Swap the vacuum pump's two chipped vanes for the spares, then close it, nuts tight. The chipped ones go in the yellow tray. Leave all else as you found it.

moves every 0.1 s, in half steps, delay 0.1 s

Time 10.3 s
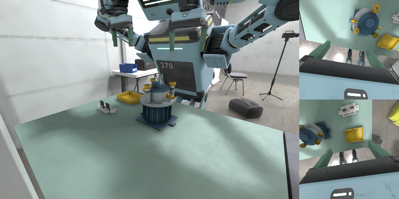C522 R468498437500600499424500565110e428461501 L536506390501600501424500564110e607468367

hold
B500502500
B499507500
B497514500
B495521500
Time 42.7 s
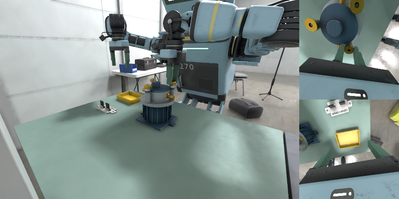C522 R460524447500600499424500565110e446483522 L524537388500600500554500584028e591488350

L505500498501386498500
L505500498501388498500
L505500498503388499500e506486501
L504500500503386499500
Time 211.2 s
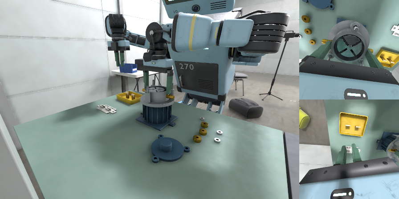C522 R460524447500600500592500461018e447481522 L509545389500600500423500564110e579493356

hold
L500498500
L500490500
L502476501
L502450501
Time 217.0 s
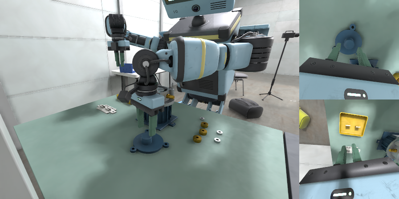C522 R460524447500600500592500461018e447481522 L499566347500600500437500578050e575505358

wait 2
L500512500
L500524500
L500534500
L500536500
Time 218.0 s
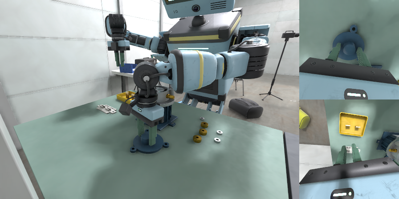C522 R460524447500600500592500461018e447481522 L500576347500600500437500578050e575511359

hold
hold
L500500500500500500470
hold
hold
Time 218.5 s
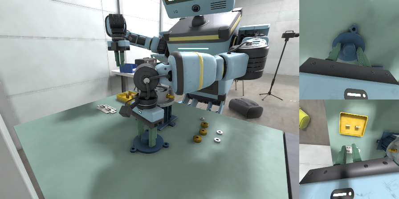C522 R460524447500600500592500461018e447481522 L500577347500600500437500578041e574511359

hold
hold
hold
L500488500
L500472500
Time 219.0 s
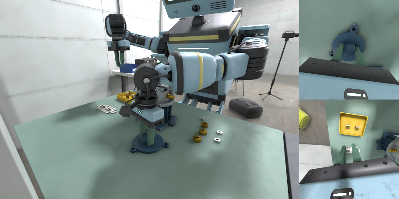C522 R460524447500600500592500461018e447481522 L500575347500600500437500578035e575511359

L500446500
L502424501e506456492
L502404501e501444494
L500394500500502500500e501444498
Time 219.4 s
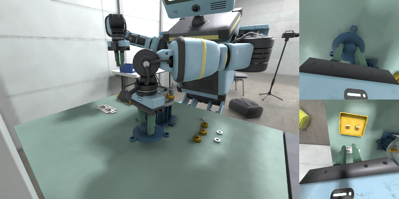C522 R460524447500600500592500461018e447481522 L500558347500600500437500578035e576503358

L499392502e496446503
L501392503e497446505
L501394503e493444510
L503400508e495450511
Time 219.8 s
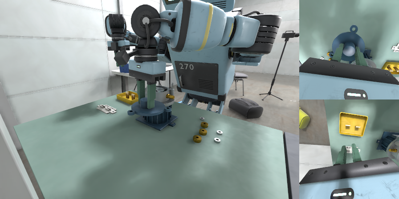C522 R460524447500600500592500461018e447481522 L500538347500600500438500578035e575491359

L506422528500496500500e504460504
L513452554500492500500e511474496
L519474579500488500500e519486489
L523492597501486498500e516496490
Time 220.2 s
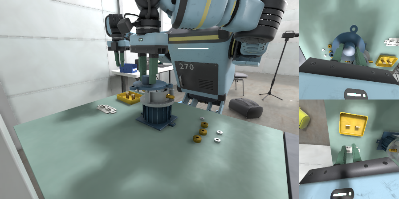C522 R460524447500600500592500461018e447481522 L502526357500600500433500575035e577485358

L524498604501486498500e510498494
L522500603501486498500e505498498
L521502597502486501500e499494502
L519506583502488501500
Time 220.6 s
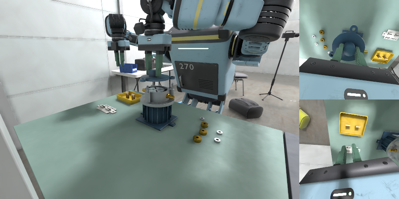C522 R460524447500600500592500461018e447481522 L506526379500600499426500567035e579484358

L512512557
L504518531501496498500
L503522513
L502520505
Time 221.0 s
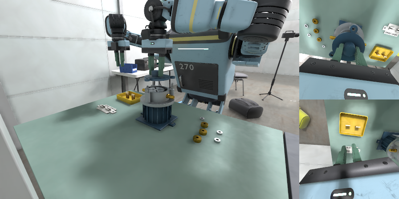C522 R460524447500600500592500461018e447481522 L508530387500600500423501564035e578485358

L499512502
hold
hold
hold
hold
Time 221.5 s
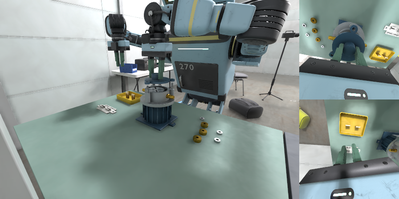C522 R460524447500600500592500461018e447481522 L508531388500600500423500564035e578486358

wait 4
L502500501
L503504499
L503508499
L500510500
L500510500498500499500
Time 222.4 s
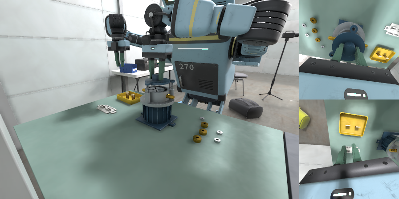C522 R460524447500600500592500461018e447481522 L508533388500600500423500564035e578487357

L500510500
L500510500
L500508500
L500508500
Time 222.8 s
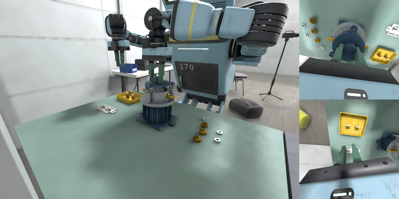C522 R460524447500600500592500461018e447481522 L508536388501600499423501564035e578488357

L500508500
L500510500
L500510500
L500510500
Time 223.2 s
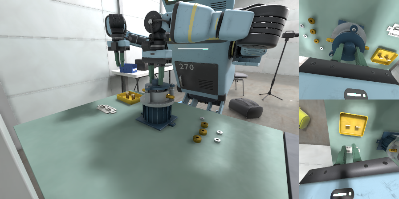C522 R460524447500600500592500461018e447481522 L508538388501600499423501564035e578490357

L500508500
L500508500
L500508500
L500506500
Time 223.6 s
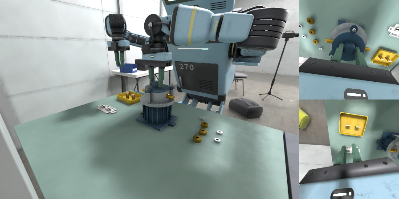C522 R460524447500600500592500461018e447481522 L508540387500600499423501564035e578491357

hold
L500498500
hold
hold
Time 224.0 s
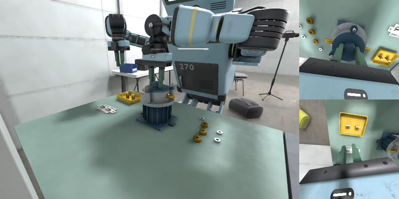C522 R460524447500600500592500461018e447481522 L508540387501600499423501564035e578491357

hold
hold
hold
L500500500500500500515
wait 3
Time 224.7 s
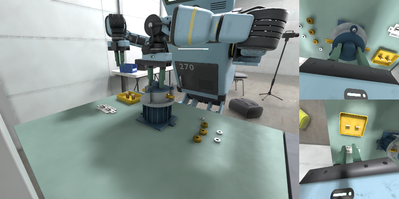C522 R460524447500600500592500461018e447481522 L508540387501600499423501564050e578491357

L500494500
L502482501
L505466498502500501489
L513452493
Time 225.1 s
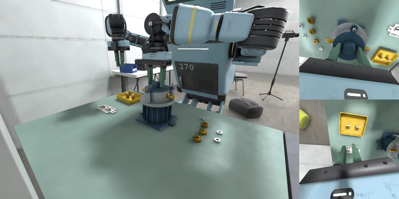C522 R460524447500600500592500461018e447481522 L508537388501600499423501564049e578489357

L531456478
L557472457
L578490443
L586498436e595500458
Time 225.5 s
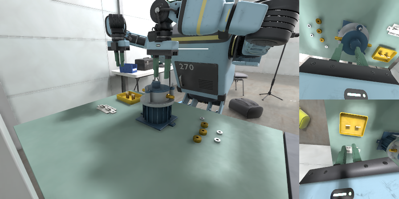C522 R460524447500600500592500461018e447481522 L517529381500600500423500564039e590488351

L589502435500500500500
L588504437
L584512439
L579522441
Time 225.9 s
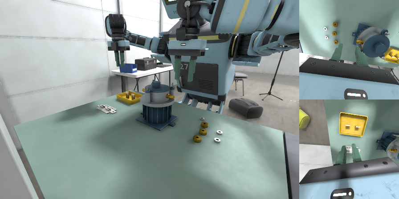C522 R460524447500600500592500461018e447481522 L539530366499600500423500564039e611490345

L569538447
L559554454e574528495
L552568459e565526499
L545582464
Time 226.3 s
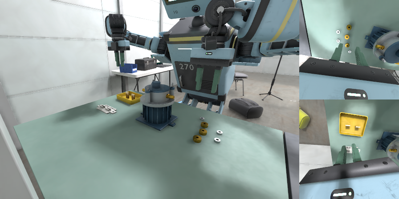C522 R460524447500600500592500461018e447481522 L551539357500600500423500564039e628496343

L538590470
L531594473
L524586479
L516572486
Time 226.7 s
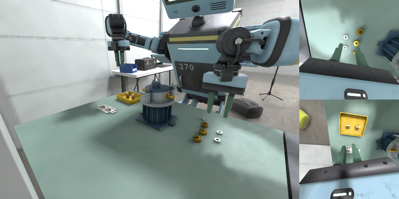C522 R460524447500600500592500461018e447481522 L559559350500600500423500564039e636504344

L508554493
L502538496
L500524500
hold
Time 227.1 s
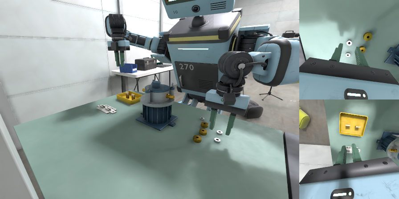C522 R460524447500600500592500461018e447481522 L561570349501600500423500564039e637508345

hold
hold
L500500500
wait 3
L500508500500500500492
L500518500
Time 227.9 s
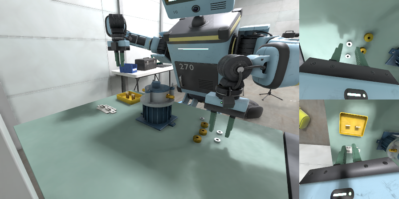C522 R460524447500600500592500461018e447481522 L561571349500600500423500564039e637509345

L499528502e500504500
L497534501
L498530499501500503500
L500522500
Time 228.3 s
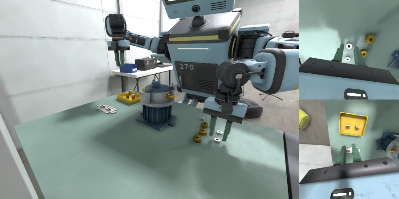C522 R460524447500600500592500461018e447481522 L561577349500600500424500564031e636511345

L500512500500500500500
L500504500
hold
L500500500500500500483
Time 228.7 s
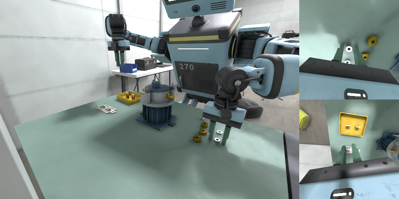C522 R460524447500600500592500461018e447481522 L561579349500600500424500564031e636511345

hold
L500500500
hold
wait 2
L500488500
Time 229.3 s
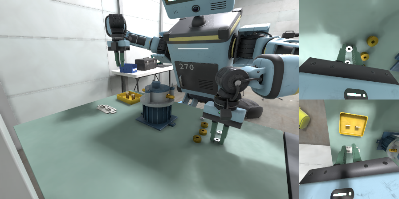C522 R460524447500600500592500461018e447481522 L561579349500600500424500564019e636511345

L500474500
L502450501
L499428502
L492412507e496460496
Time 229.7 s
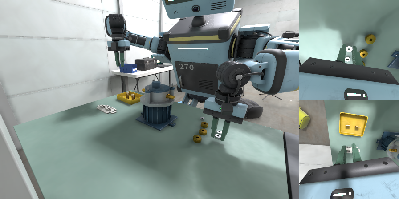C522 R460524447500600500592500461018e447481522 L561571349500600500423500564019e637508345

L484404514
L476400521
L470404525
L465410530
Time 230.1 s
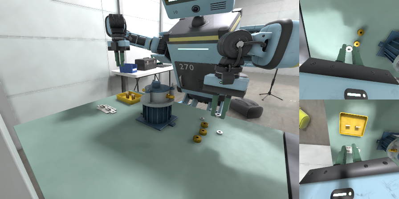C522 R460524447500600500592500461018e447481522 L556550353499600500423499564019e632499343

L460418536
L453432544e444460501
L450446551
L444462559
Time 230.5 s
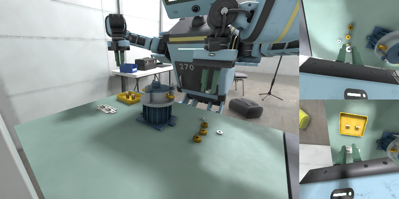C522 R460524447500600500592500461018e447481522 L547534361500600500423499564019e619491344

L436476564
L431488571
L428496576
L427500580e408484528
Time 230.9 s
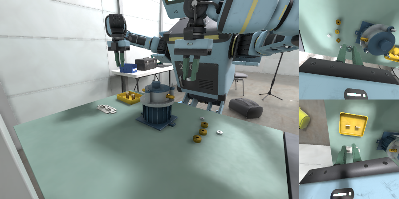C522 R460524447500600500592500461018e447481522 L533529375500600500423500564019e600488347

L428498578e410482538
L428498578e411484543
L428498576
L434500570
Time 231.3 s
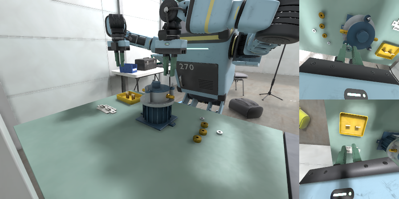C522 R460524447500600500592500461018e447481522 L517529392500600500423500564019e581485356

L443504561
L462512541
L478520522
L489522508
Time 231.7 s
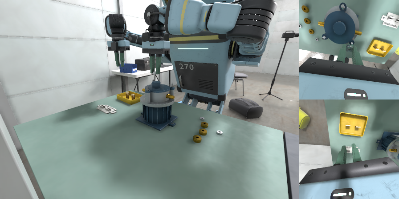C522 R460524447500600500592500461018e447481522 L506530403500600500423500564019e571486363

L496522503
hold
hold
L500500500
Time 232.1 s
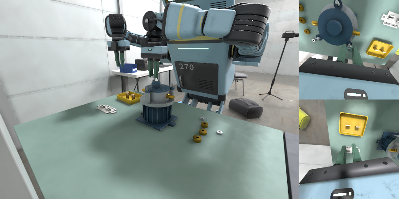C522 R460524447500600500592500461018e447481522 L505534404499600500423499564019e570487363

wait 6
L500502500
L500506500
L500510500
L500512500
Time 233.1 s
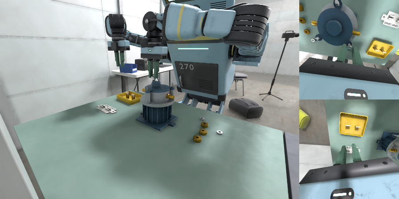C522 R460524447500600500592500461018e447481522 L505535404499600500423499564019e570488363

L500512500
L500512500
L500512500
L500512500
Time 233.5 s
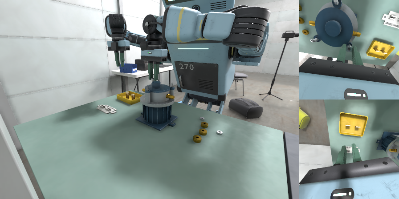C522 R460524447500600500592500461018e447481522 L505537404499600500423499564019e570489363

L500510500
L500510500
L500512500
L500512500
